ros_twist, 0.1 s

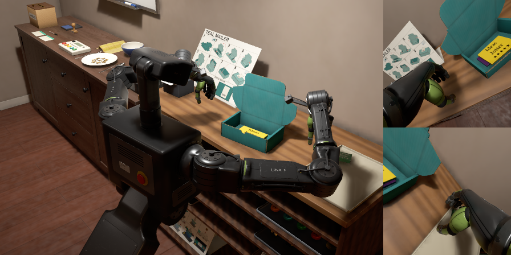R 565 -282 103, 0 -1 -100, 98 22 0, 64, tips 15 7 125, 21 86 125, 4 85 125, -12 86 122, -27 85 110. L 488 183 135, 0 0 -100, -99 15 0, 47, tips 15 -16 124, 21 -78 125, 4 -78 125, -13 -79 121, -27 -80 109. Base. Camera -675 -811 878, 64 59 -50, 67 -74 -1

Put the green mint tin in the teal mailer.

right_twist: {linear: {x: 0.132, y: -0.151, z: -0.077}, angular: {x: 0.02, y: 0.03, z: 0.06}}
right_gripper: {position: 0.058}
right_thumb: {thumb_x: 0.000, thumb_y: 0.000, thumb_z: 0.000}
right_index: {index_x: 0.000, index_y: 0.000, index_z: 0.000}
right_middle: {middle_x: 0.000, middle_y: 0.000, middle_z: 0.000}
right_ring: {ring_x: 0.000, ring_y: 0.000, ring_z: 0.000}
right_little: {little_x: 0.000, little_y: 0.000, little_z: 0.000}
left_twist: {linear: {x: 0.000, y: 0.000, z: 0.000}, angular: {x: 0.00, y: 0.00, z: 0.00}}
left_gripper: {position: 0.047}
left_thumb: {thumb_x: 0.000, thumb_y: 0.000, thumb_z: 0.000}
left_index: {index_x: 0.000, index_y: 0.000, index_z: 0.000}
left_middle: {middle_x: 0.000, middle_y: 0.000, middle_z: 0.000}
left_ring: {ring_x: 0.000, ring_y: 0.000, ring_z: 0.000}
left_little: {little_x: 0.000, little_y: 0.000, little_z: 0.000}
cmd_vel: {linear: {x: 0.000, y: 0.000}, angular: {z: 0.00}}
